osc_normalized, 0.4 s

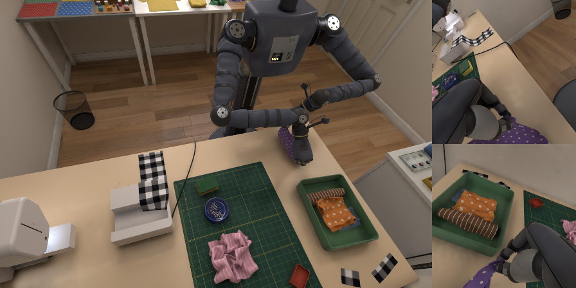R 530 1 887, 2 26 -97, 98 -20 -3, 0, tips 12 40 125, 17 51 126, 6 45 63, -10 43 56, -22 42 51. L 307 9 888, -9 1 -100, 3 100 1, 0, tips 14 -39 125, 16 -52 126, 7 -45 63, -10 -43 56, -22 -42 51. Base. Camera 874 -573 1677, -54 23 -81, 28 96 8

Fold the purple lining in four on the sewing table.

[-0.009, -0.157, -0.165, -0.018, -0.014, 0.001, 1.00, 0.000, 0.000, 0.000, 0.000, 0.000, 0.000, 0.000, 0.000, 0.000, 0.000, 0.000, 0.000, 0.000, 0.000, 0.000, -0.003, -0.154, -0.166, -0.001, -0.020, -0.001, 1.00, 0.000, 0.000, 0.000, 0.000, 0.000, 0.000, 0.000, 0.000, 0.000, 0.000, 0.000, 0.000, 0.000, 0.000, 0.000, 0.000, 0.000, 0.000]
